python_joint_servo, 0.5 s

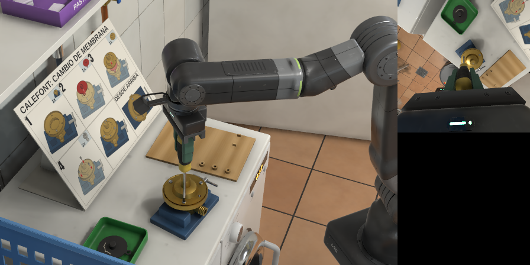R joints 13 27 60 0 93 166, 542 -183 238, 0 0 -100, 1 -100 0, 29. Torso joints 356. Camera 923 725 1152, -31 -68 -66, -91 40 1
arm.servo_j([0.235, 0.463, 1.056, -0.001, 1.619, 2.892])
arm.gripper.move(0.029)
torso.move(0.356)

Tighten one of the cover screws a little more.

arm.servo_j([0.238, 0.405, 1.104, -0.001, 1.637, 2.174])
arm.gripper.move(0.019)
